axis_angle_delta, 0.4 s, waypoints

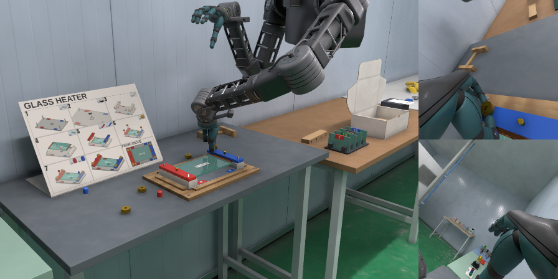R 419 42 449, 46 54 -70, 44 54 71, 96, tips 15 -12 123, 21 106 124, 4 106 125, -13 107 122. L 406 67 47, -1 2 -100, 31 95 2, 14, tips 17 -27 106, 17 -67 108, 6 -43 72, -10 -40 64. Base. Camera 746 1420 546, -22 -92 -31, -97 24 0

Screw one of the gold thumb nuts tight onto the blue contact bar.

right position: 0.0 0.0 -0.1; rotation: -0.76 -0.27 -0.60 0.1
left rotation: 0.00 -0.01 1.00 39.9; gripper: 1.4; thumb: 0.0 0.0 0.0; index: 0.0 0.0 0.1; middle: 0.0 0.0 0.2; ring: 0.0 0.0 0.2
base: 0.0 0.0 0.0
